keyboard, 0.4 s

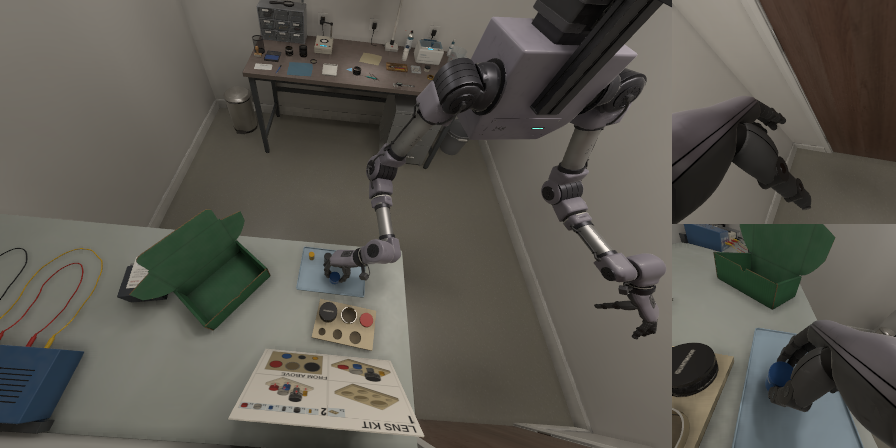R 58 887 302, -15 94 -30, -90 -1 44, 33, tips 15 21 124, 22 69 125, 5 69 125, -11 40 61, -27 38 56. L 1034 829 152, -3 99 -16, -59 11 80, 96, tips 15 12 123, 26 -105 124, 5 -106 125, -16 -106 122, -40 -102 103. Base. Camera 938, 6 86 51, 100 -7 0

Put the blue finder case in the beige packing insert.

R> d19 r45 s49 q5 x15 thumb 0 4 -1 index 0 -2 -1 middle 0 -2 -1 ring 0 1 -4 little 0 1 -2
